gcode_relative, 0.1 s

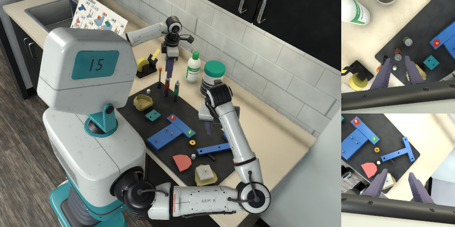R 447 -179 261, 34 5 -94, 60 -78 17, 61. L 592 279 170, 0 0 -100, -52 -85 0, 39. Base. Camera -187 -547 1073, 49 49 -73, 76 -64 9

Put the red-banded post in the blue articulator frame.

T2 G91 G1 X0.0 Y-0.1 Z-9.9
